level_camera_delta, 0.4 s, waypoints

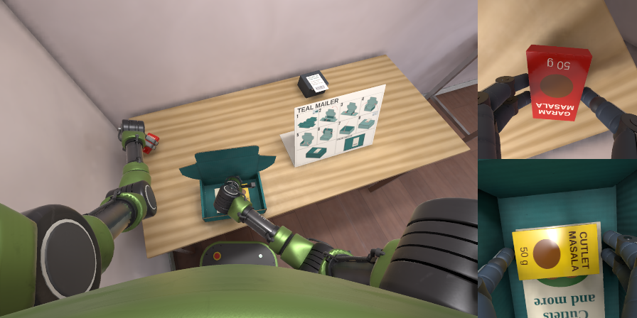R 16 931 279, 29 96 4, 14 0 -99, 104, tips 0 -61 146, 12 60 147, -12 60 147. L -432 908 530, 10 98 19, -88 0 47, 53, tips 0 34 145, 12 -37 146, -12 -36 147. Base. Head 0 64. Camera 1747, 0 90 44, 100 0 0

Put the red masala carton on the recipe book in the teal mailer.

R500475500500501500499t500502500i500498500m500498500 L510485485501500499485t500492499i500502500m500512498 B500500500
